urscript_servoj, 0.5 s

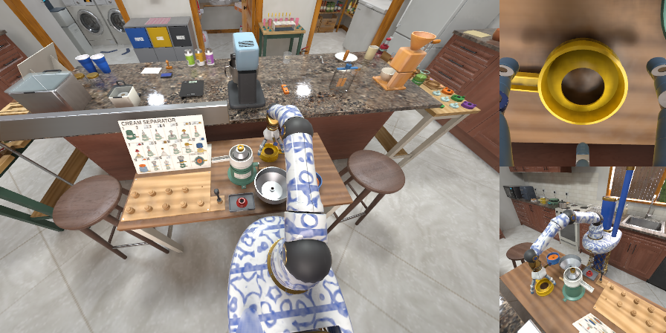R joints 9 67 10 54 -10 60 -62, 676 -52 60, -1 0 -100, 47 88 0, 142, tips 0 -82 147, 71 41 147, -72 41 147. Torso joints 576. Base. Head -6 54. Camera 13 143 800, 58 -7 -81, -11 -99 0
servoj([0.1588, 1.1705, 0.1669, 0.9407, -0.1776, 1.0528, -1.0863])
rq_move(0)
set_thumb([0.000, -0.082, 0.147])
set_index([0.071, 0.041, 0.147])
set_middle([-0.072, 0.041, 0.147])
set_torso([0.576])
set_base([0.000, 0.000, 0.0000])
set_head([-0.1131, 0.9433])

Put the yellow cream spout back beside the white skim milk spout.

servoj([0.1539, 1.2130, 0.1641, 0.9247, -0.1804, 1.0246, -1.0832])
rq_move(26)
set_thumb([0.000, -0.070, 0.147])
set_index([0.060, 0.035, 0.147])
set_middle([-0.061, 0.035, 0.147])
set_base([0.000, 0.000, 0.0001])
